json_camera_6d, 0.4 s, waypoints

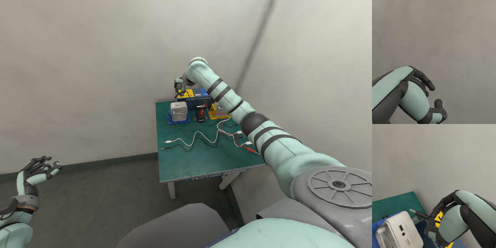R -35 -150 676, -11 64 76, -51 -69 51, 0, tips 15 32 91, 16 45 92, 5 38 53. L -417 113 427, 38 -57 73, 91 36 -20, 12, tips 14 -22 91, 15 -56 92, 5 -36 62. Base. Head -21 45. Camera 1386, 4 -64 -77
{"right": {"position": [-0.035, -0.150, 0.676], "rotation": [-0.851, 0.335, -0.404, -0.514, -0.687, 0.513], "gripper": 0.000, "thumb": [0.015, 0.032, 0.091], "index": [0.016, 0.045, 0.092], "middle": [0.005, 0.038, 0.053]}, "left": {"position": [-0.417, 0.113, 0.427], "rotation": [0.146, -0.744, -0.652, 0.912, 0.357, -0.203], "gripper": 0.012, "thumb": [0.014, -0.022, 0.091], "index": [0.015, -0.056, 0.092], "middle": [0.005, -0.036, 0.062]}, "base": [0.000, 0.000, 0.000], "head": [-0.371, 0.781]}

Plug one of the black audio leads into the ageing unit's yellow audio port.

{"right": {"position": [0.000, -0.213, 0.704], "rotation": [-0.547, 0.837, 0.034, -0.776, -0.521, 0.355], "gripper": 0.000, "thumb": [0.018, 0.050, 0.079], "index": [0.020, 0.028, 0.079], "middle": [0.005, 0.037, 0.053]}, "left": {"position": [-0.417, 0.113, 0.426], "rotation": [0.147, -0.743, -0.653, 0.911, 0.359, -0.203], "gripper": 0.012, "thumb": [0.014, -0.022, 0.091], "index": [0.015, -0.056, 0.092], "middle": [0.005, -0.036, 0.062]}, "base": [0.000, 0.000, 0.000], "head": [-0.371, 0.781]}
